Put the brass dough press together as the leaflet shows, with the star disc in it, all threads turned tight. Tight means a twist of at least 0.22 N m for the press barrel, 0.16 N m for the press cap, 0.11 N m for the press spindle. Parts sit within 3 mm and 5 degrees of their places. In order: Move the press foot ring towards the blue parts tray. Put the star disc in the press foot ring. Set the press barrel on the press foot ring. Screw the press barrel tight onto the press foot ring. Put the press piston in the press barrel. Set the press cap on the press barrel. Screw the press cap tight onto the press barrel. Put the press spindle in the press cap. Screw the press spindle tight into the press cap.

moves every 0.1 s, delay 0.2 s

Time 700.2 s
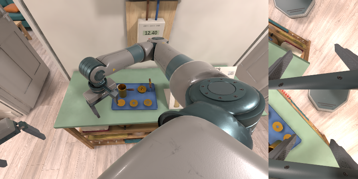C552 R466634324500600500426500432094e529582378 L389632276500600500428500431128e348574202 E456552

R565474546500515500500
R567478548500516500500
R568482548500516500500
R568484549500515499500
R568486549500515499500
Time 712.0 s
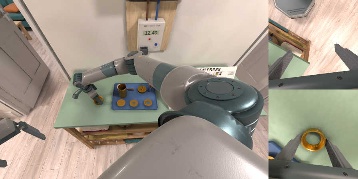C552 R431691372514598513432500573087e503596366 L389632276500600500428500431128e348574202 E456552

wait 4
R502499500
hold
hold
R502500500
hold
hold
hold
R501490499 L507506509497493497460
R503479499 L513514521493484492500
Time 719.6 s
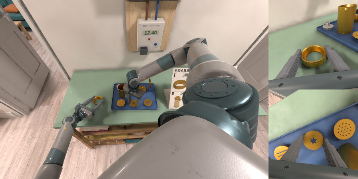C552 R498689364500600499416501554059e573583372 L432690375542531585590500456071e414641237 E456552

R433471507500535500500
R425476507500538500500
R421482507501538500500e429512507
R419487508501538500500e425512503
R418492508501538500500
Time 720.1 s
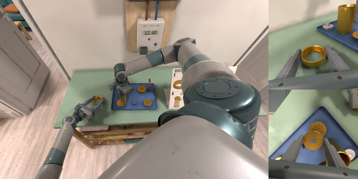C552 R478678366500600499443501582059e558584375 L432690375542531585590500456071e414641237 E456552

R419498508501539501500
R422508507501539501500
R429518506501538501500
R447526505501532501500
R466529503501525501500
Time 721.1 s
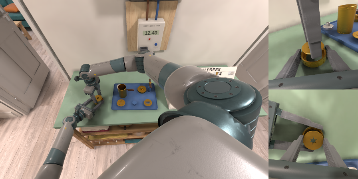C552 R431685372500600499526501597059e514597369 L432690375542531585590500456071e414641237 E456552

hold
R500502498
R499504498
R499506498
R500506499
R500504499
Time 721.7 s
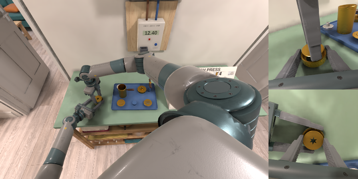C552 R431687372500600499526501596059e514598368 L432690375542531585590500456071e414641237 E456552

R501502499501500500514
hold
hold
hold
hold
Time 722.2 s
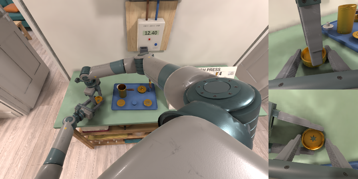C552 R431688372499600500526500596073e514599368 L432690375542531585590500456071e414641237 E456552

hold
R500491498
R501482499
R509464501
R520449505
R538442510
R554444515500500500513
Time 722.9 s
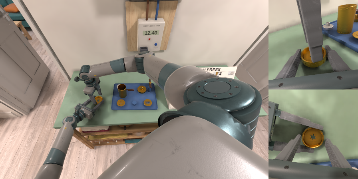C552 R431684372500600500526500596073e515597369 L432690375542531585590500456071e414641237 E456552

R568453519
R575462521499500499500
R579474522
R578485521
R565499517
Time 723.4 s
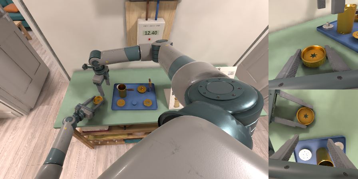C552 R452664378499600501526499596086e537585377 L432690375542531585590500456071e414641237 E456552

R548509512500500499500
R528512506
hold
hold
hold
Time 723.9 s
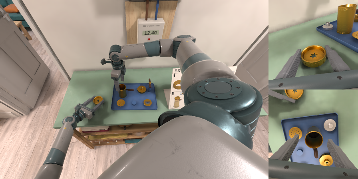C552 R475663385500600500526500596086e559581376 L432690375542531585590500456071e414641237 E456552

hold
R501505498e496500501
R501512497
R501517497
R501517498
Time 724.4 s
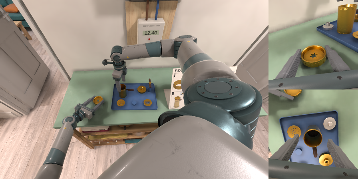C552 R477664385500600500526500596086e560581376 L432690375542531585590500456071e414641237 E456552

R500514499
R500510499
hold
R500501498500500500500
hold
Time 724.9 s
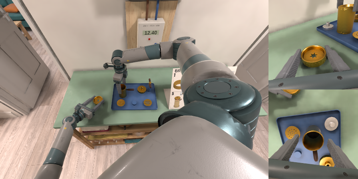C552 R477671385500600500527500596086e559583375 L432690375542531585590500456071e414641237 E456552

R500499498500500500460
R500499498500500500460
R500499499500500500460
R500498499500500500490
R500498499500500500490
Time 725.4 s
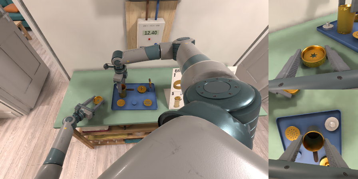C552 R477671385500600500527500596064e559583375 L432690375542531585590500456071e414641237 E456552

R500498499500500500490
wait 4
R497489498501483500500
R492480496501464500500
R479470492501444500500
R467465488500434500500
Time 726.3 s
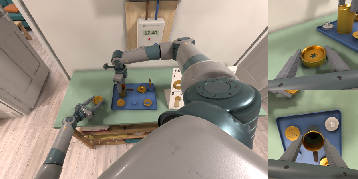C552 R477671385500600500526500597062e559583375 L432690375542531585590500456071e414641237 E456552

R454466485500428499500
R446470483500425499500
R441476481500424500500e441489506
R439482480500424500500e438490503
R437489479500424500500e436493499
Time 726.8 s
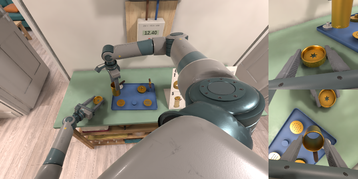C552 R464660381500600500441500581062e547578378 L432690375542531585590500456071e414641237 E456552

R438496479501424500500e435497495
R443508481501424501500e441501492
R451518484501425501500
R466524489500430501500
R480524492501439500500
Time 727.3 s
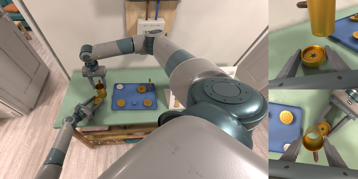C552 R439657374500600500401500488062e524576378 L432690375542531585590500456071e414641237 E456552

R492517496501458500500
hold
hold
R500499498500497500500
R500498498
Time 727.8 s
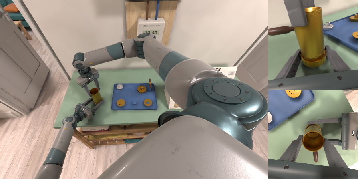C552 R430666371500600500436500423062e514578375 L432690375542531585590500456071e414641237 E456552

hold
hold
R501499499
R501501499
R501503499
R501504499
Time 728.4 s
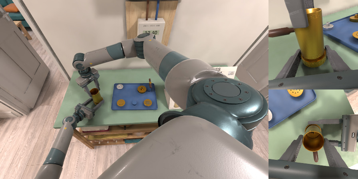C552 R430666371500600500438500422062e513578375 L432690375542531585590500456071e414641237 E456552

R501504498
R501503498500504501500
R500501498500523501500
R501499499500546500500
R501498499500564500500
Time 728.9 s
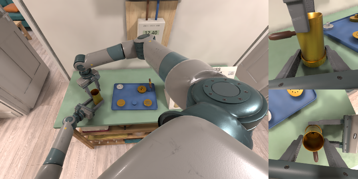C552 R431668372500600500437500422062e514580375 L432690375542531585590500456071e414641237 E456552

R500497499500572500500
R500497498500575500500
R500497498500576500500
R501498498500576500500
R501497498500575500500
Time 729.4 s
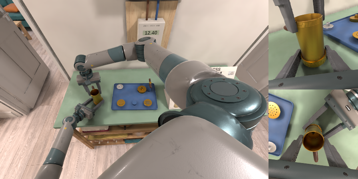C552 R431668372500600500401500489062e514583374 L432690375542531585590500456071e414641237 E456552

R501497498500561500500
R500498498500538500500
R500498498501518500500
hold
hold
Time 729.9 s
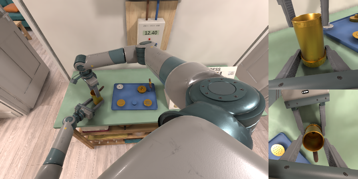C552 R431668372500600500431500573062e515587373 L432690375542531585590500456071e414641237 E456552

hold
R500497498500500500500
R500498498500500500518
hold
hold
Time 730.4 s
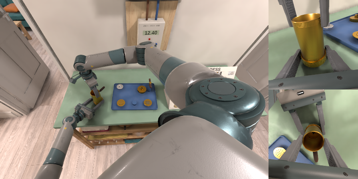C552 R431669371500600500435500576064e515587373 L432690375542531585590500456071e414641237 E456552

hold
R497500496
R485501486
R472502475
R466501469
R468500471500500500460
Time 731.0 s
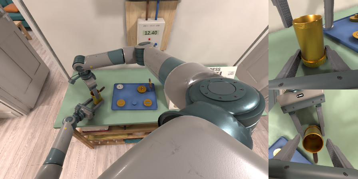C552 R428669370500600500435500576080e513587373 L432690375542531585590500456071e414641237 E456552

R479499481500500500460
R490499490500500500460
R497499496500500500460
R500498498
hold
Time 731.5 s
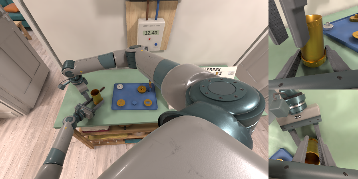C552 R419669362501600500435500576014e503589369 L433690375542531585590500456071e414641237 E456552

R499500500
R496506509
R493511521500499501500
R493513539500498501500
R500512554
R522507562501498500500
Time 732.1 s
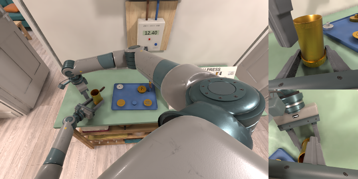C552 R418671364501600500435501576000e502589368 L432690375542531585590500456071e414641237 E456552

R547503556501498500500
R570500530501498500500
R578499497501498501500
R566499459500498500500
R543499433500498500500
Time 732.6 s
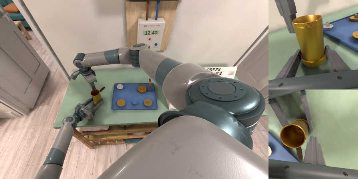C552 R428674385500600500433500574000e511588371 L433690375542531585590500455071e415641237 E456552

R504499421500497499500
R469500426
R438499451499498499500
R424500482499498499500
R428499522499498500500 L500499499
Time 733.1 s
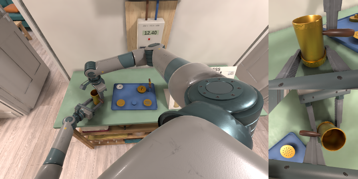C552 R440674364499600501431499572000e523591374 L432690375542531585590500456071e413641237 E456552

R446498553500498500500
R481498573500498501500
R516498575501498501500
R552499558501498501500
R574499530501498501500
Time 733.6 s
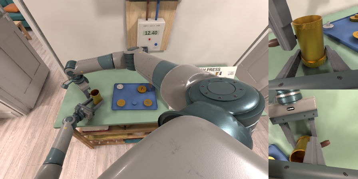C552 R417675371501600500429501570000e500590367 L433690375542531585590500456071e414641238 E456552

R578499491501497501500
R566499456
R535499429500497500500
R500499420
R461500430499498499500
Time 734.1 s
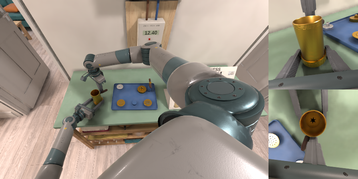C553 R440675380499600501427499568000e524588374 L432690375542531585590500455071e414641237 E456552

R435500454499498499500
R423500491499498499500
R428499527500498500500
R453498559500498500500
R485498575500498501500
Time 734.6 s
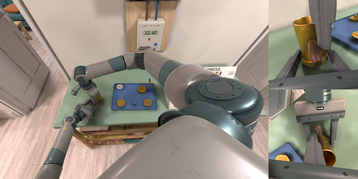C552 R428675359500600500425500566000e511592370 L432690375542531585590500456071e414641238 E456552

R525498573501498501500
R557498556501498501500
R576499522501498501500
R578499486501497501500
R560500449
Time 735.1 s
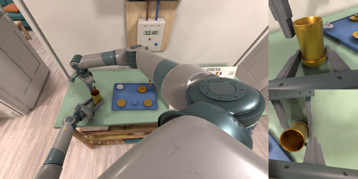C552 R424675383501600500423501564000e507589370 L433690375542531585590500456071e415641237 E456552

R531499427500498500500
R491499422499498499500
R459499433499498499500
R440500460499498499500
R437500486499498499500
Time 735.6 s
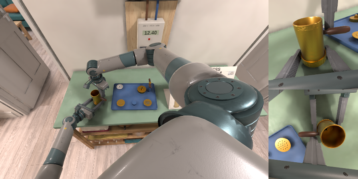C552 R443675367499600501421499561000e526590374 L432690375542531585590500456071e414641237 E456552

R450499506500498500500
R466496512500498500500
R486488505
R499480497500499501540
R504481494501499501540
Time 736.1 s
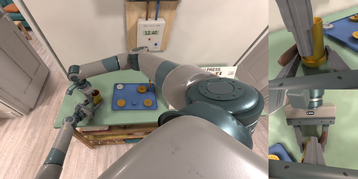C552 R423676361501600500419500559000e506592369 L433690375542531585590500456071e415641237 E456552

R504488496501499500540
R502495497500500500540
R501499498500500500533
hold
hold
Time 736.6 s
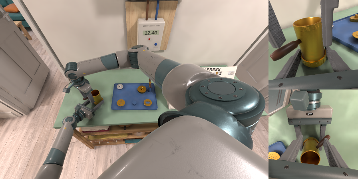C552 R422670360500600501418500558063e506589370 L432690375542531585590500456071e414641237 E456552

hold
R507499508
R513499517
R520499526
R522499529
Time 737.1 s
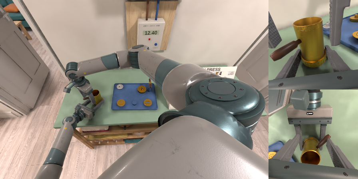C552 R423671361500600500418500558082e507590370 L432690375542531585590500456071e414641237 E456552

R519499525
R514499518
R508499509
R504499504500500499474
hold
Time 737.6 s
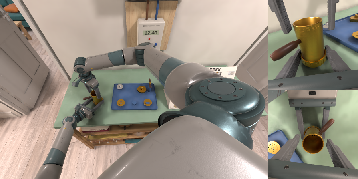C552 R430671371500600500418500558082e514588373 L432690375542531585590500456071e414641237 E456552

R500498499
R500498498500500500500
R500498498500503500500
R500498498500519500493
R500498498500538500500
R500498498500553500500
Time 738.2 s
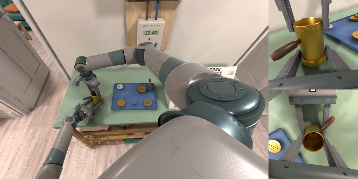C552 R431671372500600500419500559062e515588373 L432690375542531585590500456071e414641237 E456552

R500498498500559500500
R500498498500561500500
R500498499500561500500
R500498499500562500500
R500498499500559500500
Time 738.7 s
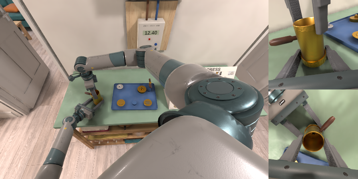C552 R431671371500600500479500598062e515591372 L432690375542531585590500456071e414641237 E456552

R500498499500543500500
hold
hold
hold
hold
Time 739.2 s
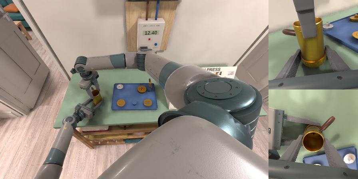C552 R431671372500600500540500592062e515595370 L432690375542531585590500456071e414641237 E456552

hold
R500498499500515501500
R500498499500530501500
R500498499500542500500
R500498499500543500500
R500498499500532500500
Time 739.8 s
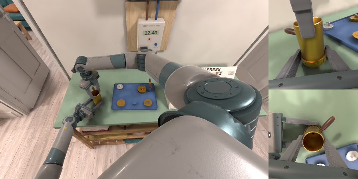C552 R431671372500600500547500588062e516596370 L432690375542531585590500456071e414641237 E456552

hold
hold
hold
hold
hold
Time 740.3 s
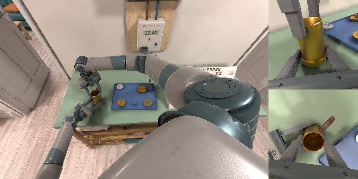C552 R431671372500600499581500559062e516598369 L432690375542531585590500456071e414641237 E456552

R500498498501515500500
R500498498501529500500
R500498499500541500500
R500498499500543500500
R500498499500532500500
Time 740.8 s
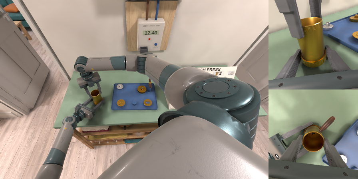C552 R431671371500600500590500543062e516599368 L432690375542531585590500456071e414641237 E456552

hold
R500498499500507500500
hold
hold
hold
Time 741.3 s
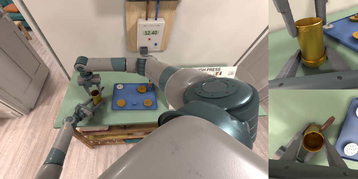C552 R431671372500600499599500511062e516601367 L432690375542531585590500456071e414641237 E456552

R500498499501515500500
R500498499501529500500
R500498499501541500500
R500498499500543500500
R500498499500533500500
R500498498
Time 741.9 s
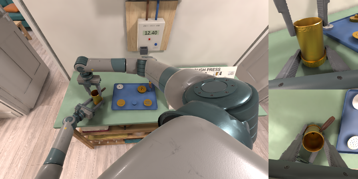C552 R431671372500600500599500487062e516603366 L432690375542531585590500455071e414641237 E456552

hold
R500499498500504500504
hold
hold
hold
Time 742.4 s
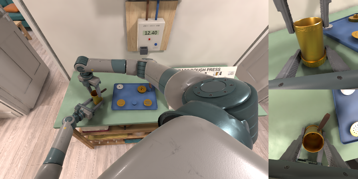C552 R431671372500600500592500460062e516605365 L432690375543531585589500454071e414641238 E456552

hold
R500499498500501500515
hold
hold
hold
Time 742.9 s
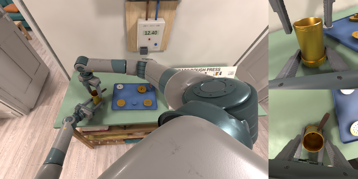C552 R431671372500600500591500459077e516605365 L432690375542531585589500455071e414641237 E456552

R500493499
R500482499
R508473506
R524471518
R541479533
R554493543
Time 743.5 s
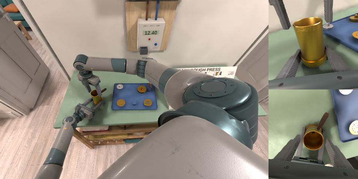C552 R431667372500600500591500459077e516603366 L432690375542531585590500456071e414641237 E456552

R561507548500500500465
R562518550
R561526549
R557532546
R549534538
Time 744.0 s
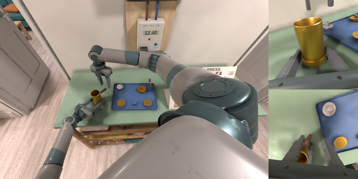C552 R450665388500600500591500459042e534599371 L432690375542531585590500456071e414641237 E456552

R536535528
R523528517
R511517508
hold
hold
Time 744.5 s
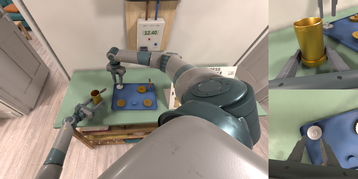C552 R468678403500600499591500459042e546600370 L432690375542531585590500456071e414641237 E456552

hold
hold
R500504499
R500509499
R500514499501500499500
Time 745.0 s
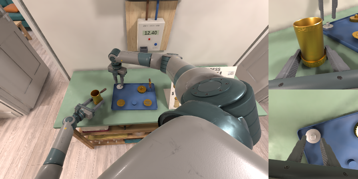C552 R470680404500600500591500459042e547601370 L432690375542531585590500456071e414641237 E456552

R500514499
R500511499
R500507499
R500503499
hold
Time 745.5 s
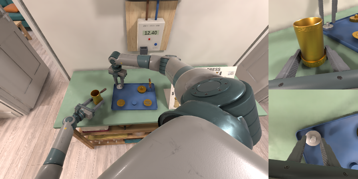C552 R470686404501600500591500459042e546603369 L432690375542531585590500456071e414641237 E456552

hold
R500499499500500500460
R500499499500500500460
R500498499500500500476
hold
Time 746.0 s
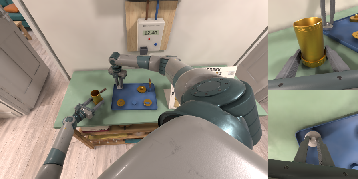C552 R470686404501600500591500459017e546603369 L432690375542531585590500456071e414641237 E456552

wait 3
R498485496
R494470493
R483453485
R472445475500499500500
R460445465
